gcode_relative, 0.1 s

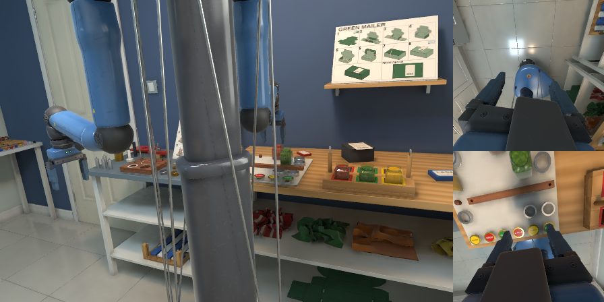R 340 -417 974, 13 -13 -98, -72 -69 0, 74. L 345 375 945, 0 0 -100, 52 -86 0, 94. Base. Camera -803 215 1284, 91 -33 -26, -36 -93 -7

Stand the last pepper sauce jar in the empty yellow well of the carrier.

T1 G91 G1 X21.8 Y6.7 Z-3.4 A-0.4 B-0.4 C0.0 S73.8
